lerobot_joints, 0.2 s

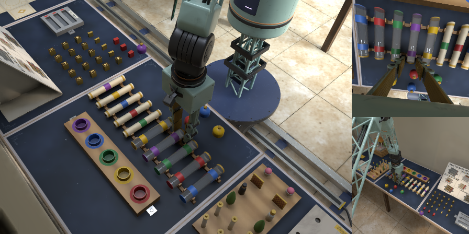R joints -22 55 102 0 24 22, 753 297 39, -1 0 -100, -1 -100 0, 42. Torso joints 224. Base. Camera 1202 711 896, -43 -43 -79, -75 66 5
{"j1.pos": -22.3, "j2.pos": 54.5, "j3.pos": 102.2, "j4.pos": 0.3, "j5.pos": 23.5, "j6.pos": 22.3, "grip.pos": 24, "t1.pos": 223.7, "forward.pos": 0.0, "left.pos": 0.0, "turn_left.pos": 0.0}

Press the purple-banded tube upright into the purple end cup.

{"j1.pos": -22.3, "j2.pos": 54.5, "j3.pos": 102.3, "j4.pos": 0.4, "j5.pos": 23.3, "j6.pos": 22.2, "grip.pos": 24, "t1.pos": 223.8, "forward.pos": 0.1, "left.pos": 0.0, "turn_left.pos": 0.0}
